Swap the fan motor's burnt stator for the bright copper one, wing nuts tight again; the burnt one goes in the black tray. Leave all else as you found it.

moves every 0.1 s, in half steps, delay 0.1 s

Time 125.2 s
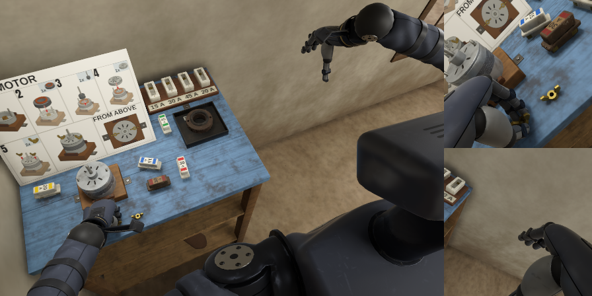C558 R569643410500600500468500595096t515488623i521606624m504606625r487607622l472604602e654618375 L432707317500600499523499403006t514466625i524445626m506445625r490460564l479461557e439614228

L498502500i499505498r500500497l500500498
L498492500
L500478502r500500497l500499498
L500450500
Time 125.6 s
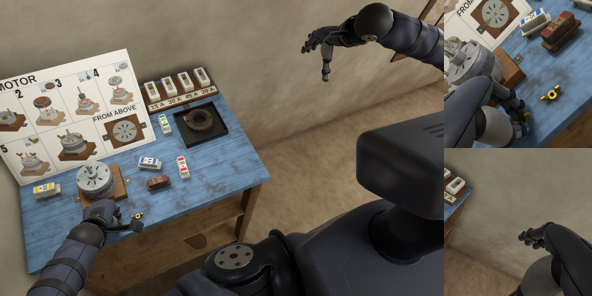C558 R569643411500600500468500595096t515488623i521606624m504606625r487607622l472604602e654618375 L432707317500600499523499403006t515465625i524445626m506445625r491460560l479461555e440613228

L500426500t501491497r500499498l500499498
L500408504t501493498m500503499r499498499l500499499
L498402512r499498500
L492412536500504500500t500492498l500500501
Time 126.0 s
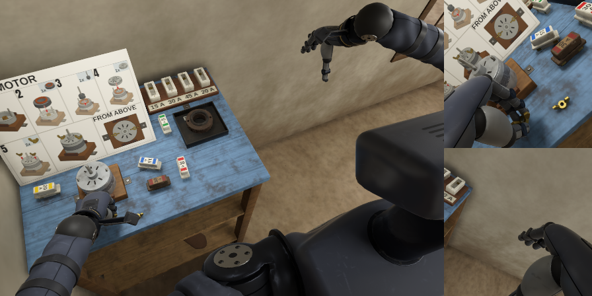C558 R569643411500600500468500595096t515488623i521606624m504606625r487607622l472604602e654618375 L432693317500600500523500403006t515466625i524444626m506445625r490459558l478459552e444606224

L488426562500508500500e478532518
L484438580500508500500t501491497
L482446588500508500500
L482462592500510500500l501500499
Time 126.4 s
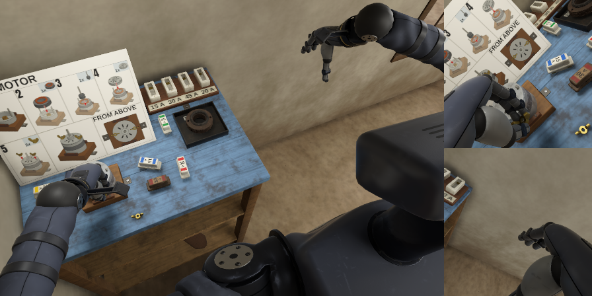C558 R569643411500600500468500595096t515488623i521606624m504606625r487607622l472604602e654618375 L430676329500600500519500402006t515466625i524445626m506445626r490458558l478459553e441610227

L484480590502510500500
L488516564m500504498
L494544532500502500500r500499499
L498548510t501490497
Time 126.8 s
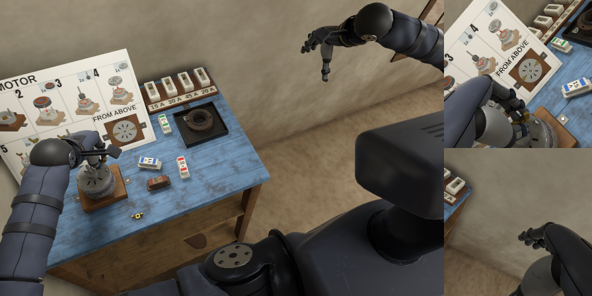C558 R569643411500600500468500595096t515488623i521606624m504606625r487607622l472604602e654618375 L426672346500600500513500401006t515466625i524445626m506445625r490458558l479459552e432626242

L500534500
L500518498t500491498r500500499l500499500
Lt500493498m500503499r500501500
L500500500l500500501
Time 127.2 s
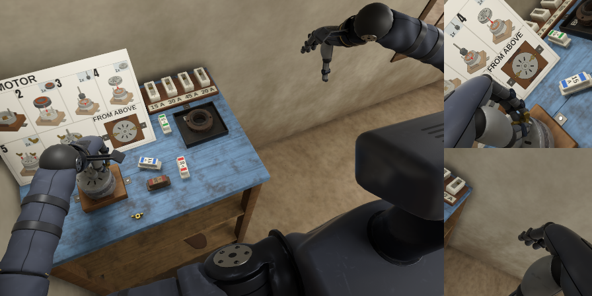C558 R569643411500600500468500595096t515488623i521606624m504606625r487607622l472604602e654618375 L426680347500600500513500401006t515466625i524444626m507445625r490457557l479459552e431628244

Lr500500501
Lt501492498r500500501
L500504498
L500510498502500500500
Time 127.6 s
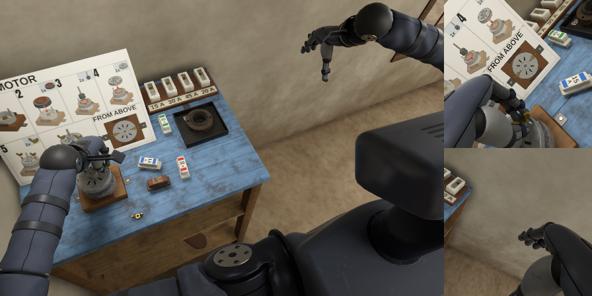C558 R569643411500600500468500595096t515488623i521606624m504606625r487607622l472604602e654618375 L426680347500600500513500401006t515466625i524445626m507445626r490458558l478459553e431628244

L500512498
L500512500
L500512500
L500510500
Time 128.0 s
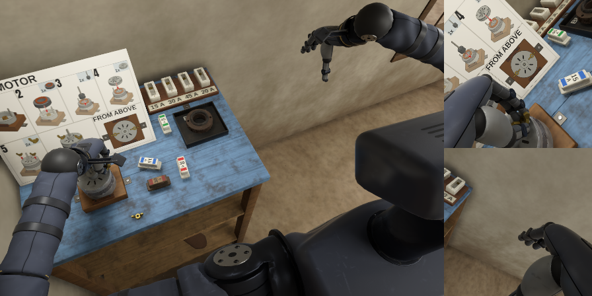C558 R569643411500600500468500595096t515488623i521606624m504606625r487607622l472604602e654618375 L426682347500600501513501401006t515466625i524445626m507445626r490458559l478459553e431628243

L500506500
hold
Lt500491497
Lt500490497m499503498r500500499
Lt500492498i499504499m499502499
Lt500498500i500501500m500501500
L500500500t500501500i500499500m501499500r500500501
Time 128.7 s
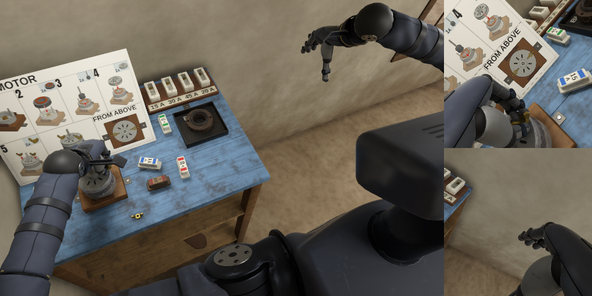C558 R569643411500600500468500595096t515488623i521606624m504606625r487607622l472604602e654618375 L426683347500600501513501401007t515467625i524444626m506445625r490458558l478459553e431628243

Lt500502500i500498500m501498500
L500500500t500503500i500497500m500496500
L500498500t500504500i500496500m500495500
L500492500t500507500i500490500m500489500r500500502l500500502
L500472500t500505499r500500503l500500503
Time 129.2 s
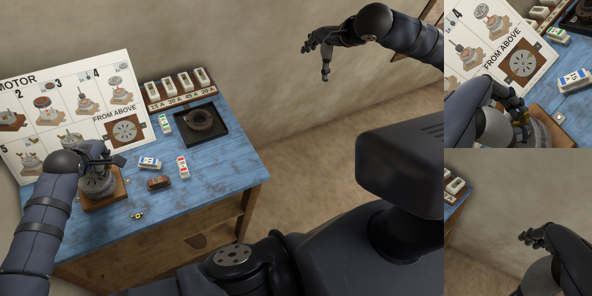C558 R569643411500600500468500595096t515488623i521606624m504606625r487607622l472604602e654618375 L426683347500600500513500401015t515471625i524440626m507440625r490458559l478459553e431628243

L502452496r500499503l501502505
L516444480t501500500r500500502l501502503
L532452462r500500502l500501503
L548488440l500500502
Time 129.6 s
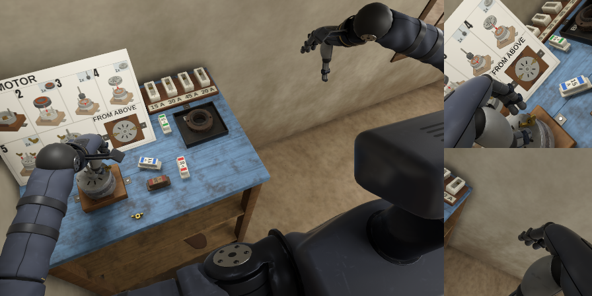C558 R569643411500600500468500595096t515488623i521606624m504606625r487607622l472604602e654618375 L428673345500600501513501401027t515474624i524432626m507432625r490458563l479461558e432625241

L560528426r500500502
L564548422r500501501e540434442
L562554426r500501501
L546570446r500501501
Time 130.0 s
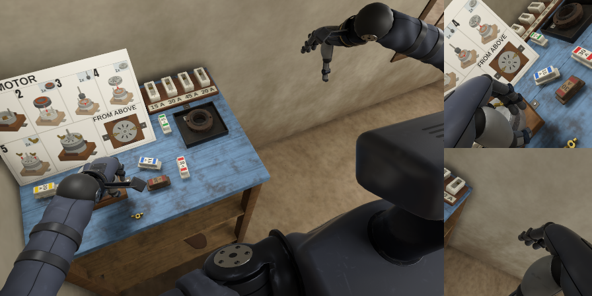C558 R569643411500600500468500595096t515488623i521606624m504606625r487607622l472604602e654618375 L440679329500600501513501401027t515474625i524432626m507432625r490459565l479461560e439610229

L528584466
L512574486
L504552496
L500526498
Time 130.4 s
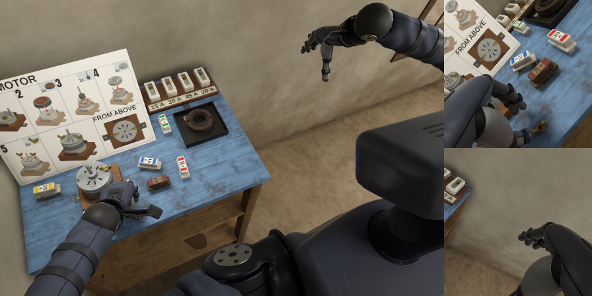C558 R569643411500600500468500595096t515488623i521606624m504606625r487607622l472604602e654618375 L446694323500600501513501401027t515474625i524432626m507432625r490459566l479461560e441609228

hold
hold
hold
hold
hold
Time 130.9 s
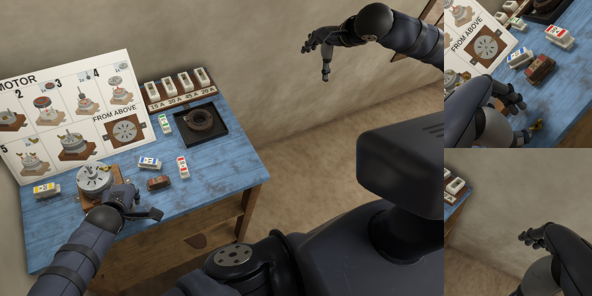C558 R569643411500600500468500595096t515488623i521606624m504606625r487607622l472604602e654618375 L446696323500600501513501401027t515474625i524432626m507432625r490459566l479461560e440610229

L500500500
L498500500
hold
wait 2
L502504500500494500500
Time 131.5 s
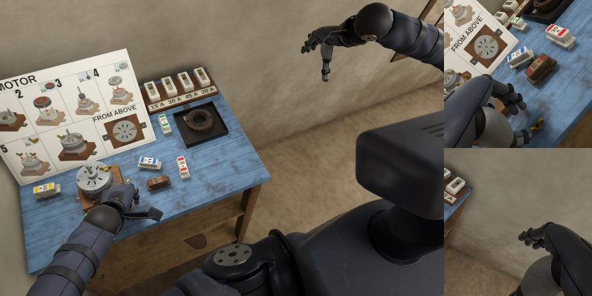C558 R569643411500600500468500595096t515488623i521606624m504606625r487607622l472604602e654618375 L445696323500600501513501401027t515474625i524432626m507432625r490459566l479461560e440610229

L502510498498488500500
L504518498498482500500
L502526498500478500500
L502534498500482500500
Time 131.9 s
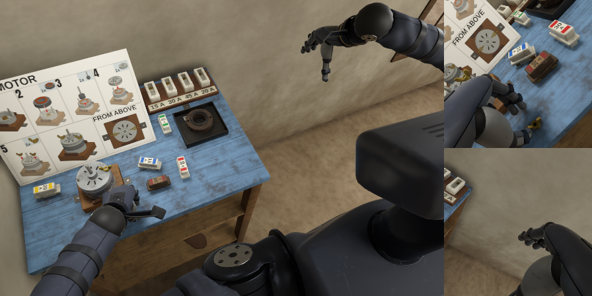C558 R569643411500600500468500595096t515488623i521606624m504606625r487607622l472604602e654618375 L446698323500600500520500402027t515474625i524432626m507432625r490459566l479461560e439612229

L502540498500488500500
L502536500
L500526500
L500514500
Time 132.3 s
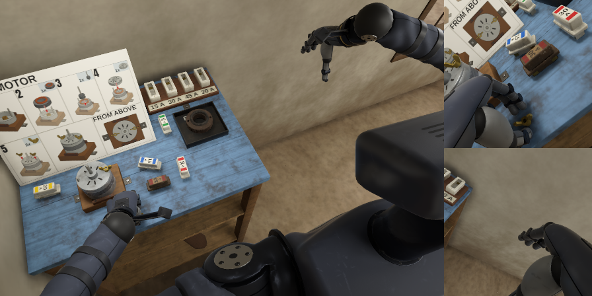C558 R569643411500600500468500595096t515488623i521606624m504606625r487607622l472604602e654618375 L446706322500600500530500405027t515474625i524432626m507432625r490459566l479461560e437618231

Li499500500
hold
hold
L498504498t500494500i500506500m499505500
L498502496
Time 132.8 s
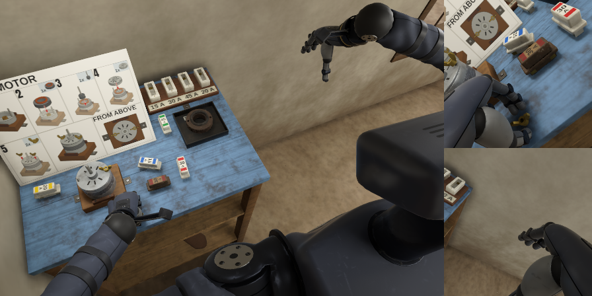C558 R569643411500600500468500595096t515488623i521606624m504606625r487607622l472604602e654618375 L446707323500600500530500405026t515474625i523432626m507432625r490459566l479461560e437618232

Lt500493499i500507499m500505500
Lt500493499i500507499m500505500
Li500506500m500505500
Lt500495500m500505500
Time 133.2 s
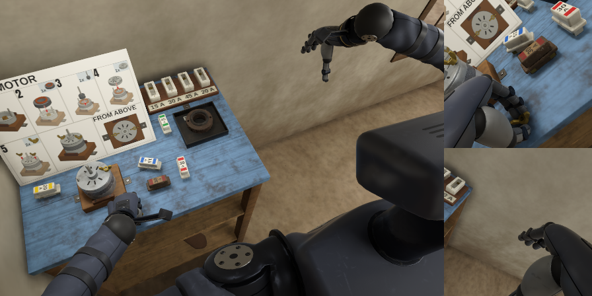C558 R569643411500600500468500595096t515488623i521606624m504606625r487607622l472604602e654618375 L446707322500600500530500405013t515468625i524442625m506440625r490459566l479461560e437618231

Lt500495500i500505500m500505500
Lt500500499i500501500m500505500
Lt500497499i500502499m500501499
L498492500t500492498i499504499m500502499l500500499
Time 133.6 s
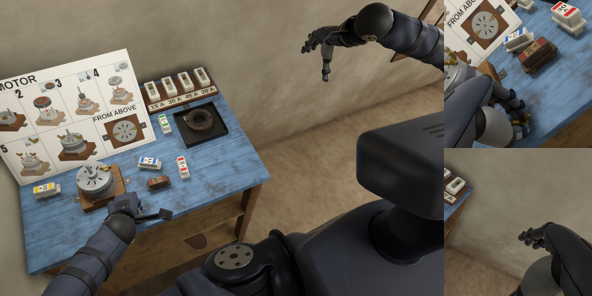C558 R569643411500600500468500595096t515488623i521606624m504606625r487607622l472604602e654618375 L446707322500600500530500405008t515468625i524444626m506445626r490459566l479461560e437618231

L500476500t501488497i499505498m500502498r500500497l501500497
L500450500m500503498
L500430500t501491498m500504498r500500497l501500497
L496412500t501494499i499503499m500504499r500500497l500500498e524464472
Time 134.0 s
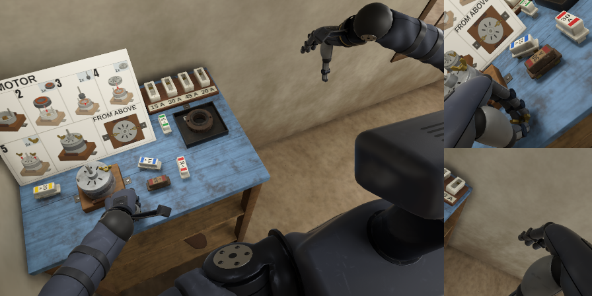C558 R569643411500600500468500595096t515488623i521606624m504606625r487607622l472604602e654618375 L446700322500600500530500405006t515465624i524445625m507444625r490459563l479461557e438615230

L490406504500502500500l500500498e524466472
L466414516500506500500t501493498r500499498l500499498e516474486
L442430528500508500500m499503498r500499498e502492502
L426444536500510500500
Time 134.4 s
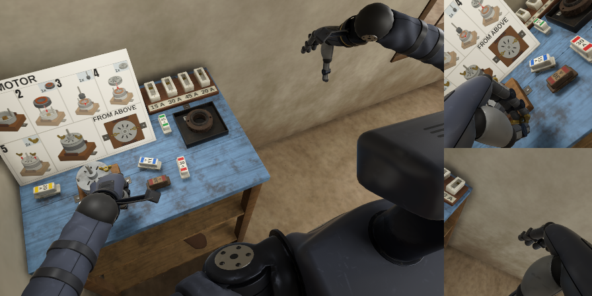C558 R569643410500600500468500595096t515488623i521606624m504606625r487607622l472604602e654618375 L441681324500600500527500404007t515466625i524444626m507444626r490459560l479460554e443608225

L418452540500510500500
L414462540500512500500i499504499
L414468542500512500500t501492498i499505499m500504499r499499499l500499499
L412480542500512500500t501491497i499505498m500504498
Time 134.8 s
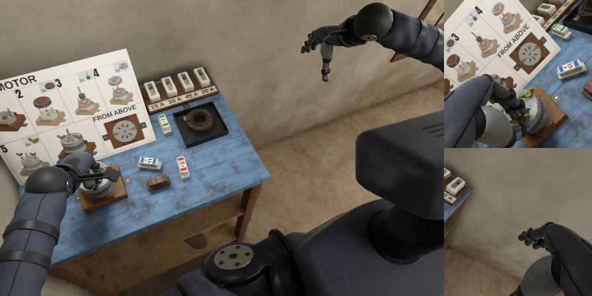C558 R569643411500600500468500595096t515488623i521606624m504606625r487607622l472604602e654618375 L423672332500600500519500402006t515465625i524444626m506444625r490459559l479460554e439613229

L416496540500512500500r500499498l500499498
L442524526
L474548512500504502500
L492548502
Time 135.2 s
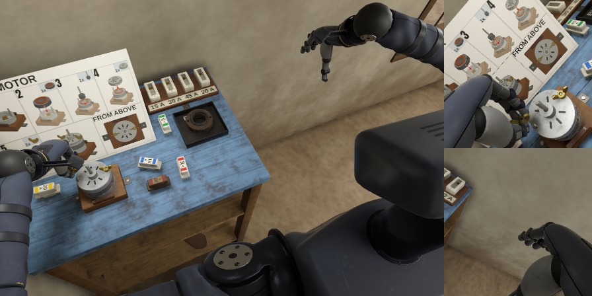C558 R569643411500600500468500595096t515488623i521606624m504606625r487607622l472604602e654618375 L409674339501600499513499401006t515465624i524445625m506444625r490458557l478458552e433623239

L500534500t501494499i499504499m500503499
L500516500r500500501l500501501
hold
Lt501493498
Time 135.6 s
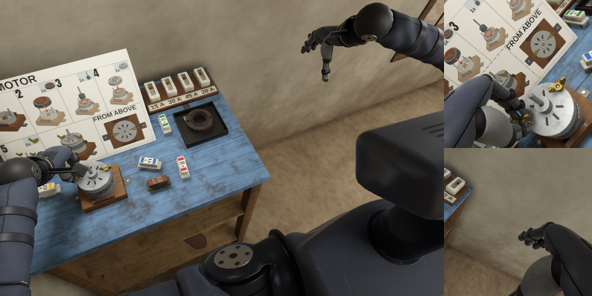C558 R569643411500600500468500595096t515488623i521606624m504606625r487607622l472604602e654618375 L408680340500600499512499401006t515466625i524445626m506444625r490458558l478459552e432624240

hold
hold
hold
L502500500
hold
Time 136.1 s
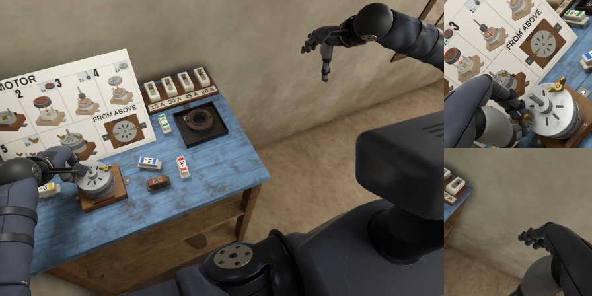C558 R569643411500600500468500595096t515488623i521606624m504606625r487607622l472604602e654618375 L408680340500600499512500401006t515466625i524445626m506444625r490458558l478459553e433624240

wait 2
L500502500
L500506498502498500500
L500510498
L500512500
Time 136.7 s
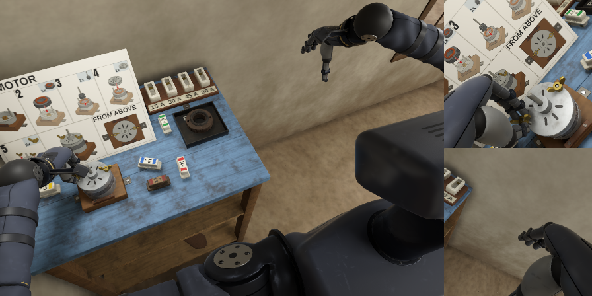C558 R569643411500600500468500595096t515488623i521606624m504606625r487607622l472604602e654618375 L408681339500600500513500401006t515466625i524445626m506444625r490458558l478459553e433624240

L500512500
L500514500
L500510500r500500501l501500501
hold
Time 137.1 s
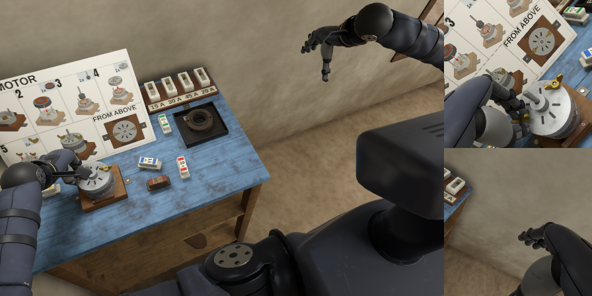C558 R569643411500600500468500595096t515488623i521606624m504606625r487607622l472604602e654618375 L409683339500600500513500401006t515466625i524445626m506444625r490458558l478459553e433624240

Lt501491498
Li499504498r499500499l500500499
Lt501491497i499505498m500504498
L498502500t500495498i499502499m500502499r500500499
Lt500501500i500500501m499500500r501500501l500500501
L498500500t500502500i500498500m500498500
Lt500503500i500497500m500497500
L500498500t500504500i500496500m500496500
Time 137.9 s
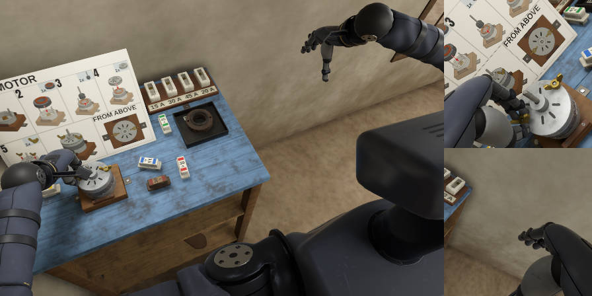C558 R569643411500600500468500595096t515488623i521606624m504606625r487607622l472604602e654618375 L408683339500600500513500401009t515467625i524444626m506443625r491458559l478459553e433624240

Lt500507500i500490500m500492500r500501502l501500501
L500488500t500505500m500492501l501502503
L500472500r499500503l500501504
L502452496500498500500m500497500r499500503l500501504
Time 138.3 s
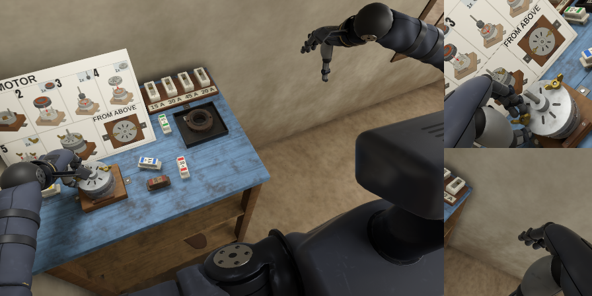C558 R569643411500600500468500595096t515488623i521606624m504606625r487607622l472604602e654618375 L408682339500600500513500401023t515474625i524435626m506435625r491459561l479460555e433624240

L504432488500494500500l500500502
L506434472500486500500r500500502l500500502
L508458454500478500500
L512484446500472498500t500499500r500500501
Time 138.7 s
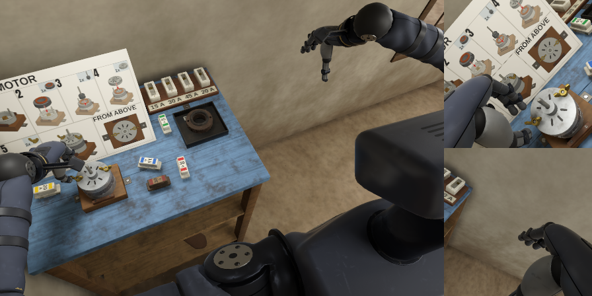C558 R569643411500600500468500595096t515488623i521606624m504606625r487607622l472604602e654618375 L409670337500600500518501402027t515474625i524433626m506432625r490459564l478461559e434620236

L512496446500472498500r500501501e532454454
L510498454500476500500
L506498468500482500500r500501501
L504498482
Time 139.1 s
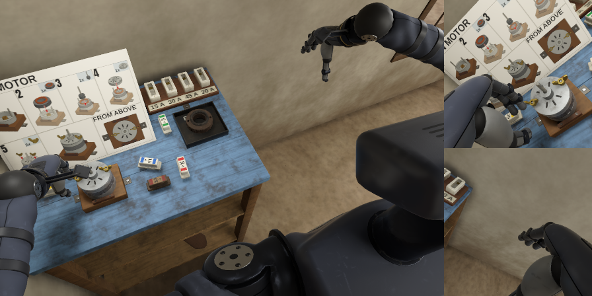C558 R569643411500600500468500595096t515488623i521606624m504606625r487607622l472604602e654618375 L411668326500600501537501407026t515474625i524433626m506432625r490459565l478461560e441610226

L502500492498496500500
L500500498
L498500500500500500500
hold
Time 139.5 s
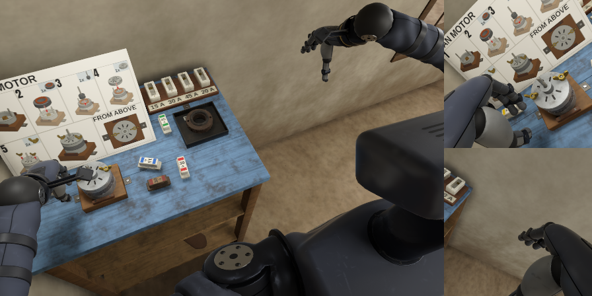C558 R569643411500600500468500595096t515488623i521606624m504606625r487607622l472604602e654618375 L412668323500600500541500409026t515473625i524433626m506432625r490460566l478461560e443607225

hold
Lt504498500i500495500
Lt528486497i501481501m500487504r500501505l501500501
Lt547467485i502451492m500458503r498491535l500500516
